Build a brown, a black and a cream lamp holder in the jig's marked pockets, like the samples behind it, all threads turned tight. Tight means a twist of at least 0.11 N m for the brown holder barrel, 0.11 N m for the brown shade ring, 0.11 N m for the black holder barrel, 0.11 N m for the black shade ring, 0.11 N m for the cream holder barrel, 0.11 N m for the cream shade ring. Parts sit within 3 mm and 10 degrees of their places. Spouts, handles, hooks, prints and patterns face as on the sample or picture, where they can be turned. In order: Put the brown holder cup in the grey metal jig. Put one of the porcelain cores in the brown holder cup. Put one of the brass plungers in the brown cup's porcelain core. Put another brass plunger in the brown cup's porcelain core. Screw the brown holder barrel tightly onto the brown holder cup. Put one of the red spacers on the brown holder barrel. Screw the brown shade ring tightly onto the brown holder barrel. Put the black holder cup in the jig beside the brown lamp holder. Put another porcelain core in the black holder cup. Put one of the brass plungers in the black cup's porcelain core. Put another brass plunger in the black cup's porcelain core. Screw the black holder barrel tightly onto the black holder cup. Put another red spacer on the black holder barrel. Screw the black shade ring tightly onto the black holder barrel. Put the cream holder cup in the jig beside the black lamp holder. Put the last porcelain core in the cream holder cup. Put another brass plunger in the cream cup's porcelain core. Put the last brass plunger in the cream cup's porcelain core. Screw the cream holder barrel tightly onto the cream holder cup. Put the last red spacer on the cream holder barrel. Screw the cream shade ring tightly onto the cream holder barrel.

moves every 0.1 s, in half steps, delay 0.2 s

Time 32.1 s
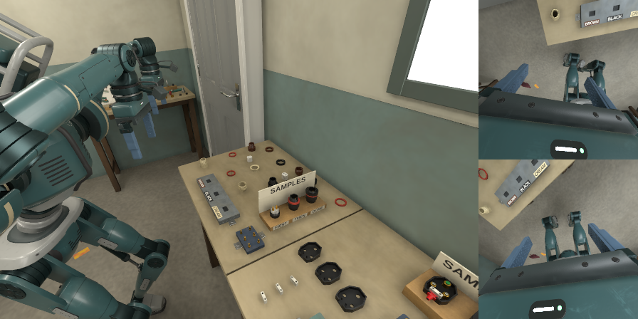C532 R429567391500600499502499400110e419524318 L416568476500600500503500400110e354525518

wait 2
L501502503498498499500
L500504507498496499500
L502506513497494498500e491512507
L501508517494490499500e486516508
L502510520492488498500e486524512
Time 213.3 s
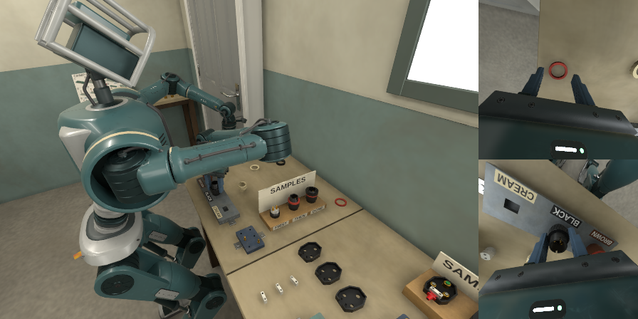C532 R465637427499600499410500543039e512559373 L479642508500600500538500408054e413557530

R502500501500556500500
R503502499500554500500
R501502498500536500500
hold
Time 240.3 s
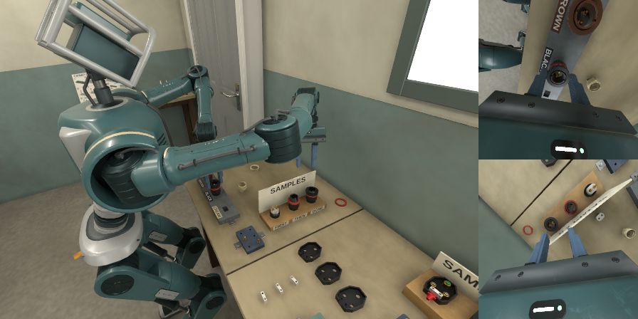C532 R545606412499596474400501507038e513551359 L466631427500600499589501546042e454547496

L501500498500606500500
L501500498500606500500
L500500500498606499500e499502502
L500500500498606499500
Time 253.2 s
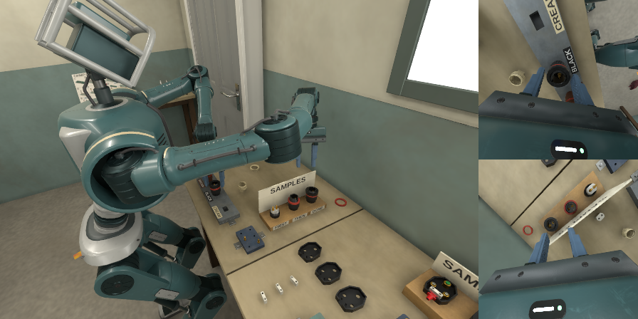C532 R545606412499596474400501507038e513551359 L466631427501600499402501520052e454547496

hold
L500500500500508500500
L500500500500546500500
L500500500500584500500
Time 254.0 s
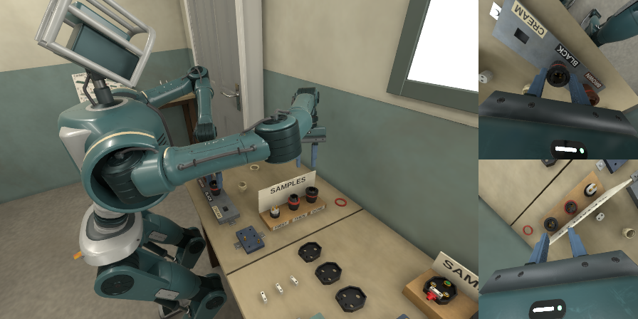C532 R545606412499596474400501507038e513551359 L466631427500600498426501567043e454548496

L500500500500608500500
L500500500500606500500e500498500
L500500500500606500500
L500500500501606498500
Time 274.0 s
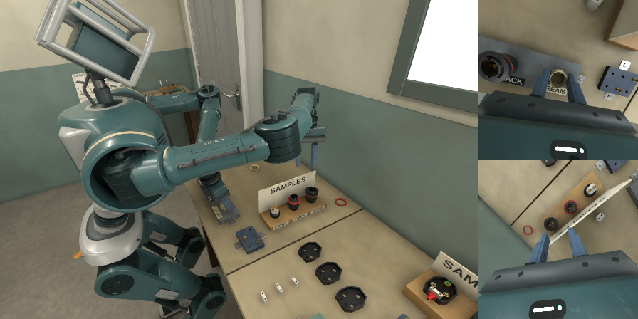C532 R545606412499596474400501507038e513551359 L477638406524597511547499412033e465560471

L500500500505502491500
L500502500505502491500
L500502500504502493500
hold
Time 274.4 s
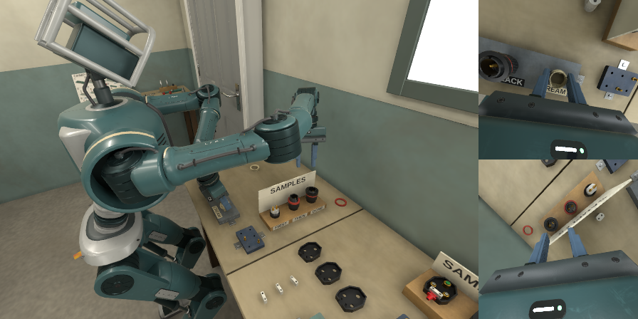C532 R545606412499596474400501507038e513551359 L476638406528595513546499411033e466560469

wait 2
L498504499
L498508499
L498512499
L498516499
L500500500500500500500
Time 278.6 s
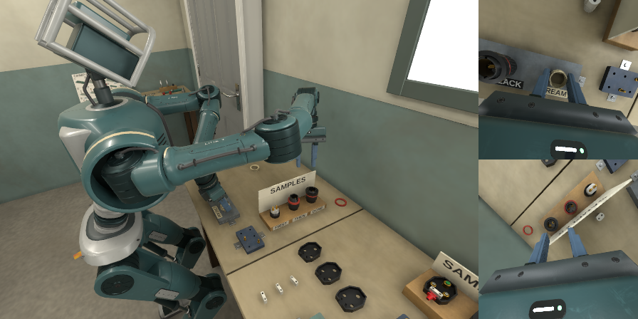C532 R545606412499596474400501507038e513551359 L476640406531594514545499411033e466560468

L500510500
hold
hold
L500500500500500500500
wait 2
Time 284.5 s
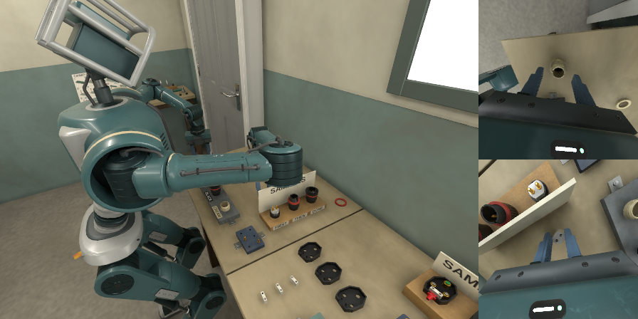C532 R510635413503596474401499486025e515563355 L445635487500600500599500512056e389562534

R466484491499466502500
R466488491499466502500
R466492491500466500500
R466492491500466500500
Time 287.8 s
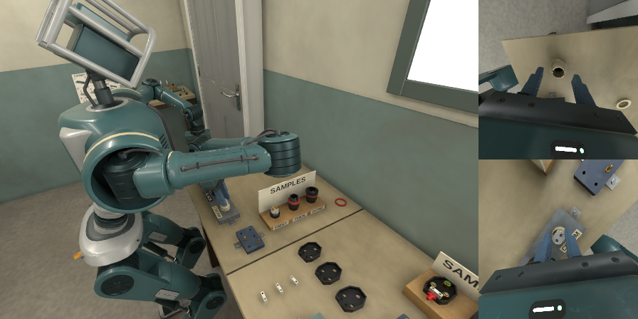C532 R476634405525597492474498404025e514560359 L445635487500600500599500512056e389563534

R500506500
R500504500
hold
hold
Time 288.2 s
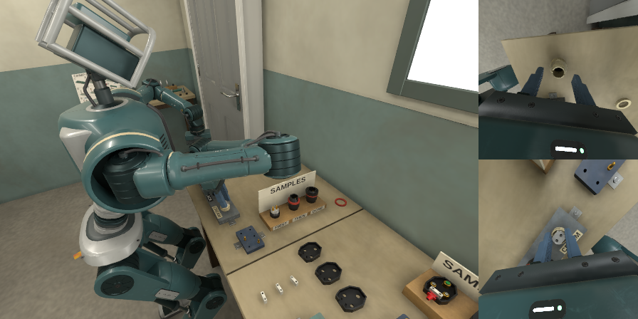C532 R476635405525597492474498404025e514561359 L445635487500600500599500512056e389563534

R500502500500500500512
hold
hold
hold
R500492500500502500500
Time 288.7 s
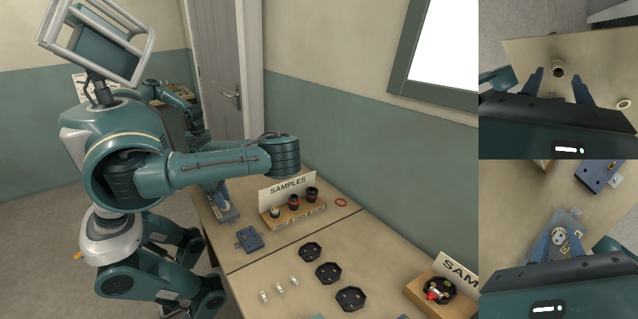C532 R476636405525597492474498404037e514562360 L445635487500600500599500512056e389563534

R502482497500506500500e499482497
R504478489500514500481
R509482477500524500500
R515488467500532500500
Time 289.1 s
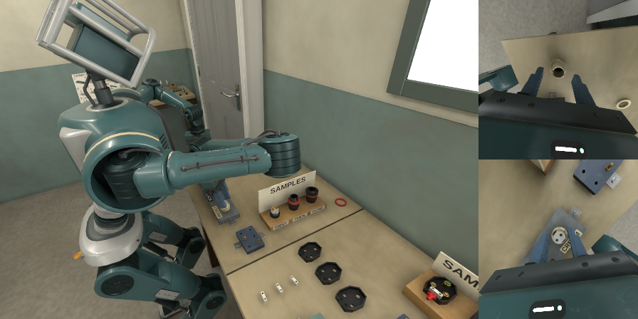C532 R476634405525597491472498404037e514560359 L445635487500600500599500512056e389562534

R517492464501534498500
R517494464500534500500
R517496464500534500500
R516496461500536500500
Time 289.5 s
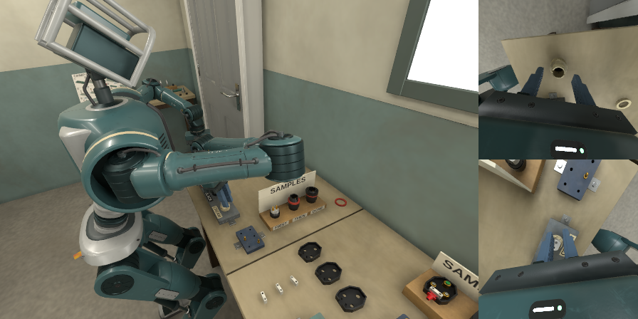C532 R479631398522596486451499413018e514558351 L445635487500600500599500512056e389562534

R516498461498536499500
R517498464498534499500
R517498464500534500500
R515498462500534500500
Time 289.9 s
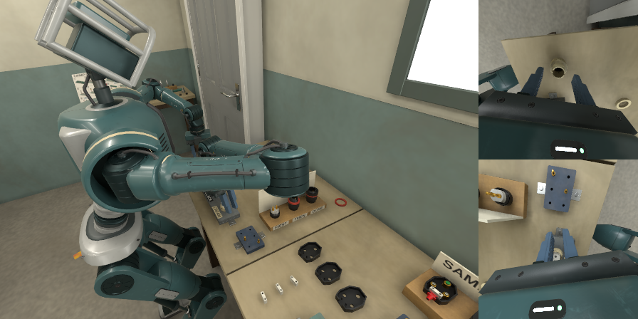C532 R482630390518596481430499429018e514559341 L445635487500600500599500512056e389562534

R515500462500536500500
R517502464500534500500
R517504464500534500500e482498452
R516506465498534499500e484498456
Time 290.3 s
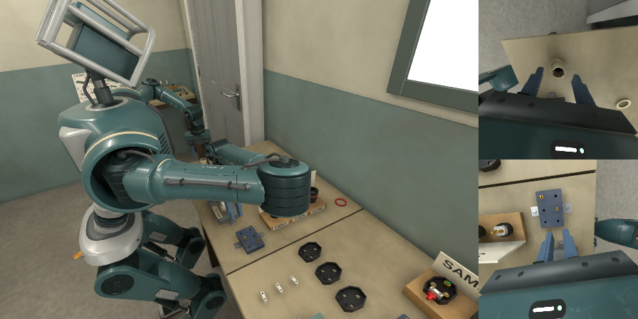C532 R486629382512596477413499450018e511559329 L445635487500600500599500512056e389562534

R515508467498534499500e483504458
R514512469500532500500e481506461
R510516476500528500500
R506516485500520500500
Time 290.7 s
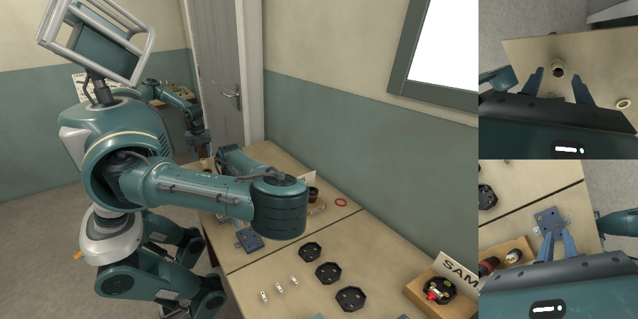C532 R489631374506596474403499475018e507559319 L445635487500600500599500512056e389562534

R502516492500512500500
R500514496500506500500
hold
hold
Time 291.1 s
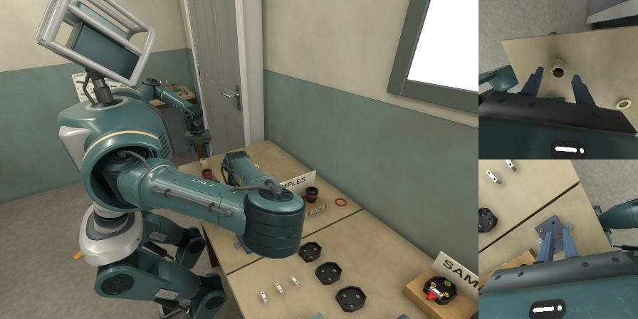C532 R491634370502596473400499491018e505561314 L445635487500600500599500512056e389562534

hold
hold
R502510501501500498500
R502520501
R500524500
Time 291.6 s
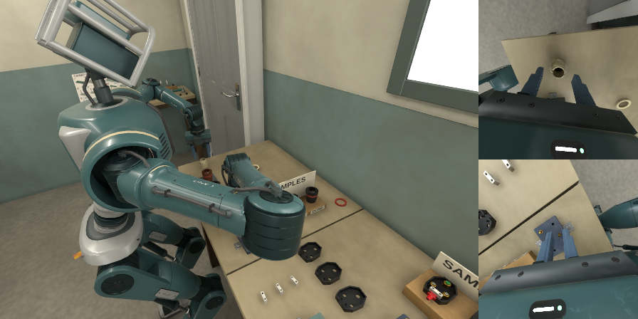C532 R491635370501596473400499492018e504562314 L445635487500600500599500512056e389562534

R500520500
R500516500
R500512500
hold
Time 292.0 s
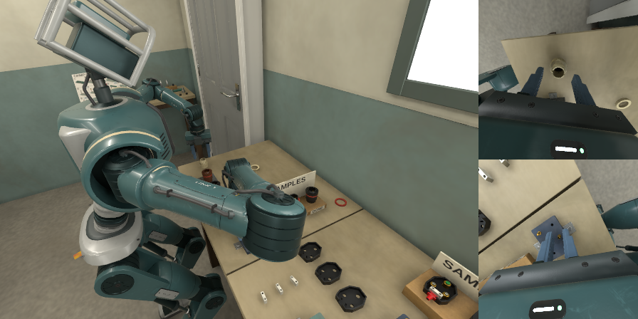C532 R491640370502596474400500492018e505564315 L445635487500600500599500512056e389562534

hold
R500500500500500500482
hold
hold
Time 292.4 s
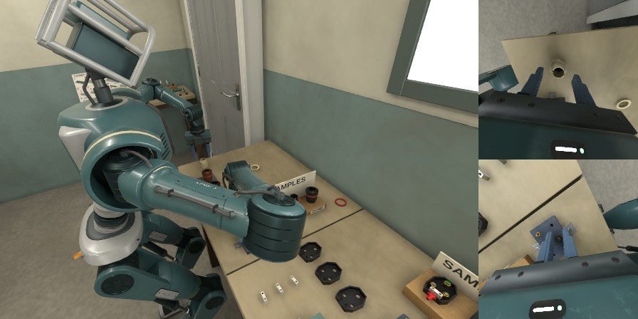C532 R491641370502596474400500492018e505565315 L445635487500600500599500512056e389562534

hold
hold
hold
R500496500
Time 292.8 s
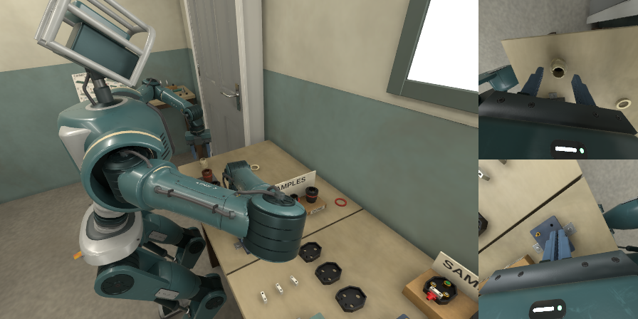C532 R491641370502596474400500492004e505565315 L445635487500600500599500512056e389562534

R500480500
R497462505
R485452529
R474450556
R464462576e539476595
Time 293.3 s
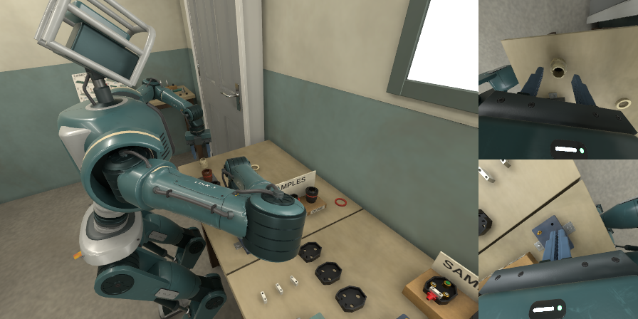C532 R490637370502596474400500492004e505563314 L445635487500600500599500512056e389562534

R459474585
R456482586500500500500
R457488584
R464492574
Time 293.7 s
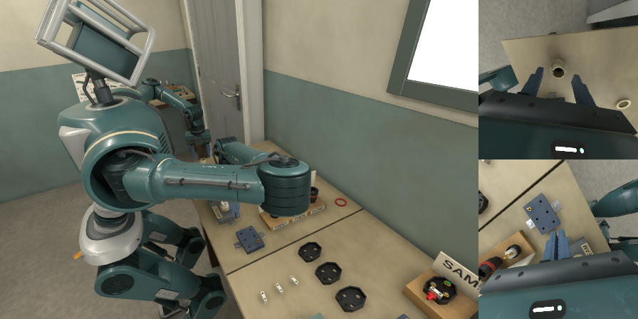C532 R483628386503596473400500492004e512558334 L445635487500600500599500512056e389562534

R470498559
R480506542
R487510525
R496508511
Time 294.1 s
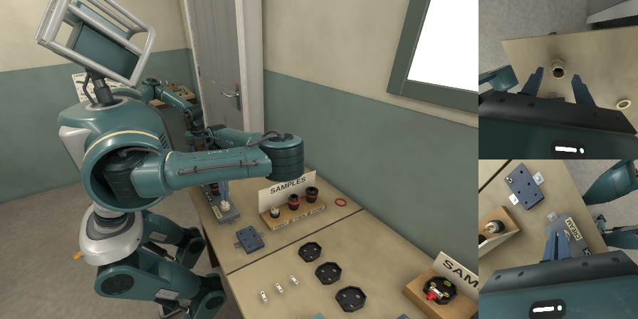C532 R475626402503596473400501492004e514559355 L445635487500600500599500512056e389562534

hold
R500500500
hold
hold
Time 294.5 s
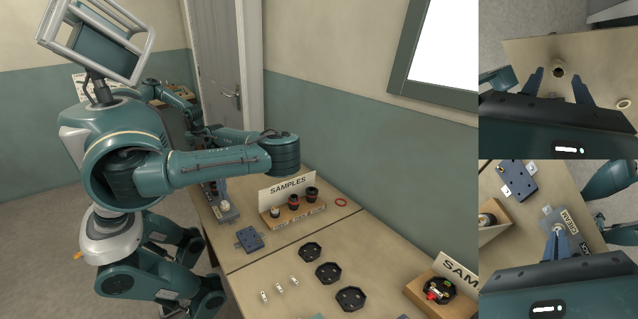C532 R474628405503596473400500492004e514560359 L445635487500600500599500512056e389562534

R500504500
R500508500
R500510500
R500510500
R500510500
R501510498
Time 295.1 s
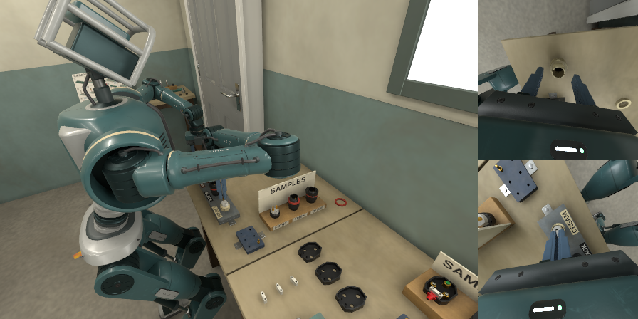C532 R474629405503596473400500492004e514561359 L445635487500600500599500512056e389562534

R501508498
R500508500
R499510502
R500510500
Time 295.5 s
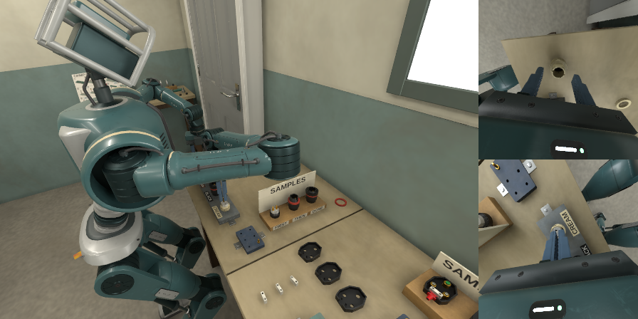C532 R474631405503596473400500492004e514562359 L445635487500600500599500512056e389562534

hold
hold
R500500500
hold
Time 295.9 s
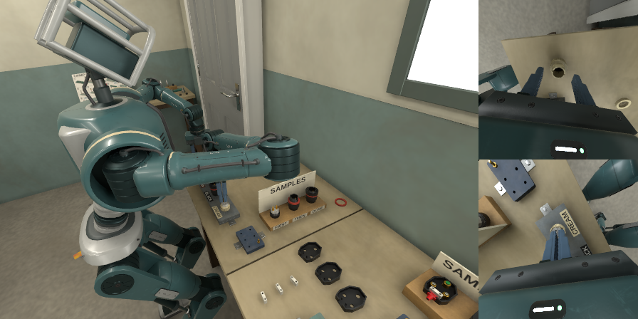C532 R474633405503596473400500492004e514563360 L445635487500600500599500512056e389562534

hold
hold
R500500500500500500514
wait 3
R500494500
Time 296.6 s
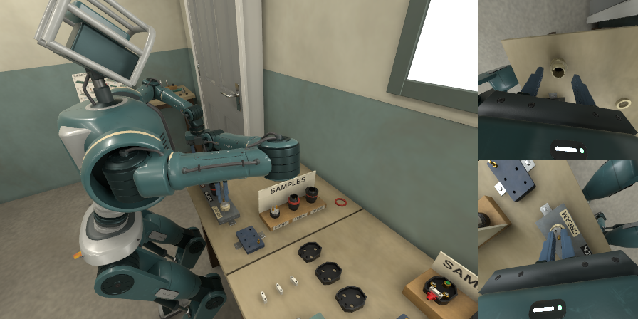C532 R474633405503596473400500492017e514563360 L445635487500600500599500512056e389562534

R501478498
R510468487504500500500
R526472464509500501500
R542482441511500502500
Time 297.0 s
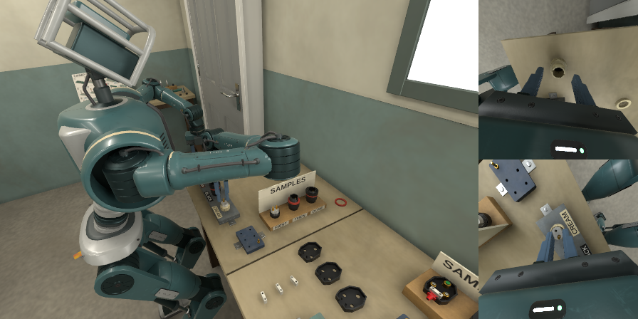C532 R474630405503596473400500492018e514562359 L445635487500600500599500512056e389562534

R551498430513500501500
R554512425513500501500
R554518425513500501500
R553518427513500501500
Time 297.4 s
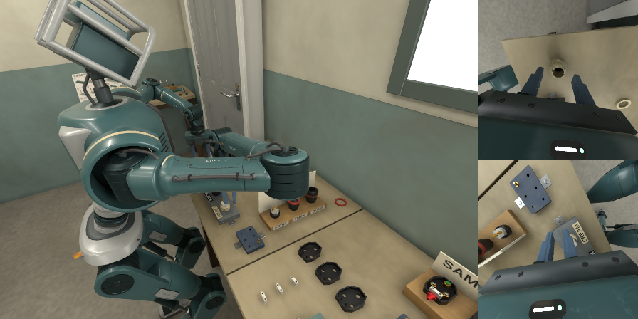C532 R482627394502598482400500492018e513560337 L445635487500600499599500512056e389562534

R553520427513500501500
R547520432511500502500
R539520442509500501500
R533520457507500500500
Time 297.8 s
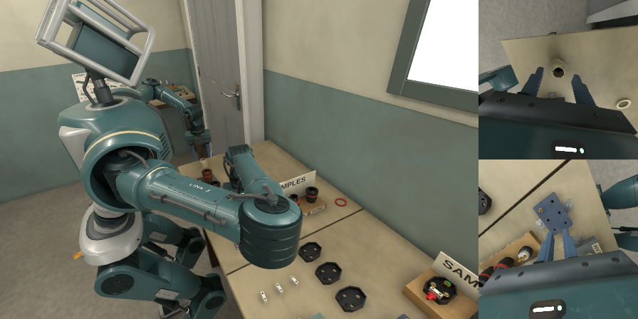C532 R493631378500600493400500492018e501562308 L445635487500600499599500512056e389562534

R521518473504500500500
R511516486
hold
R500502500500500500500
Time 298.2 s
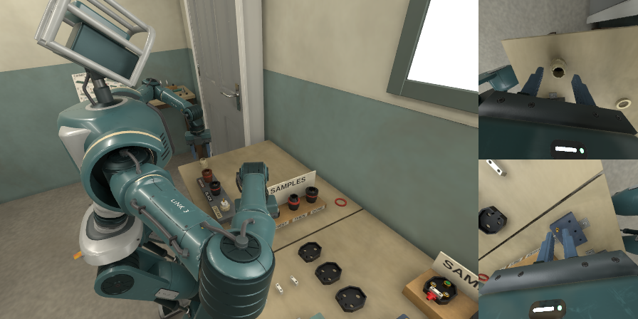C532 R500635368499600499400499492018e490564296 L445635487500600500599500512056e389562534

hold
hold
R499510502
R499520502502500501500
R499522502
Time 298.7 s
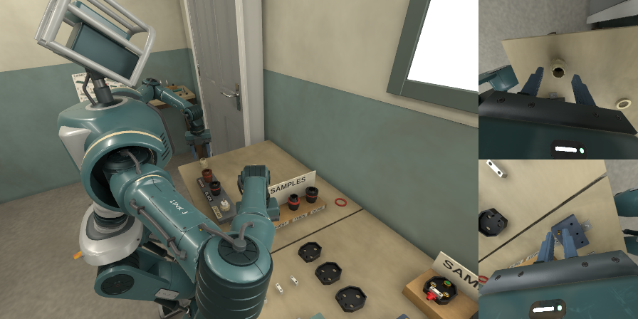C532 R501636367499600499400499492018e490564295 L445635487500600500599500512056e389562534

R500518500
R500514500e503498502
R500512500e503496502
hold
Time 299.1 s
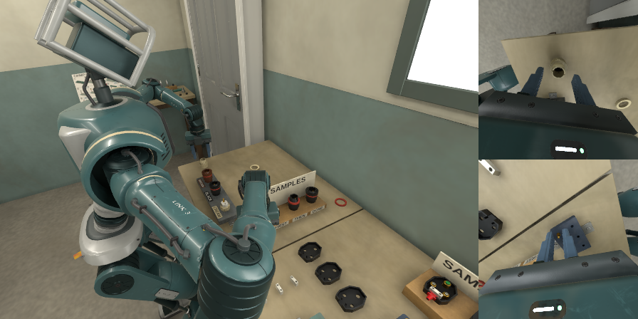C532 R500641367499600500400499492018e491565296 L445635487500600500599500512056e389562534

hold
hold
R500500500500500500482
hold
hold
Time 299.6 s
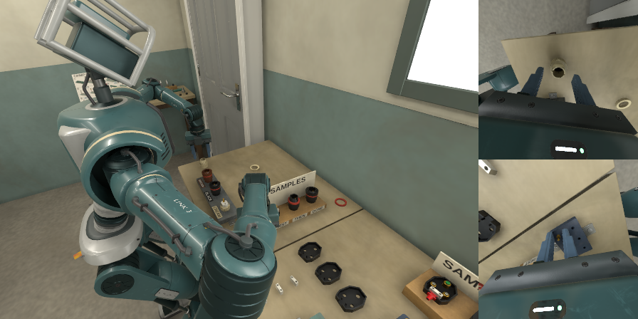C532 R500642367499600500400499492018e491565296 L445635487500600500599500512056e389562534

hold
hold
hold
R500490500
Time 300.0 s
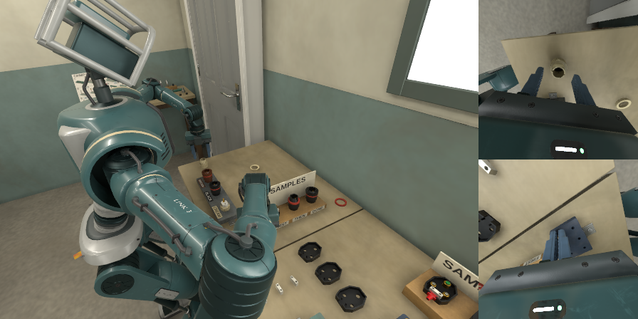C532 R500642367499600500400499492004e491565296 L445635487500600500599500512056e389562534

R500474500
R490458513501496498500
R476448532500490500500
R466444550500486500500
